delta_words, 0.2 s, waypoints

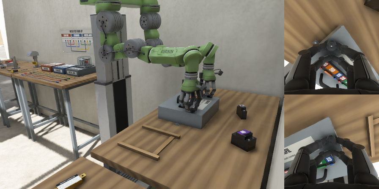R 220 396 938, 0 100 0, -84 0 -54, 21, tips 18 -19 148, 18 18 147, -18 7 143, -18 -7 143. L 354 396 1119, 0 100 0, 21 0 -98, 22, tips 19 18 147, 18 -20 147, -18 -7 143, -18 7 143. Base. Camera 485, -1 32 95, 100 4 0

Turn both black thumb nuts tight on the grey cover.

R left 3 up 1 near 1 ccw 6 open 2t500500500i500501500m500501500r500499500 L near 2 ccw 6 open 3t500502500i500499500m500499500r500501500 B500500500
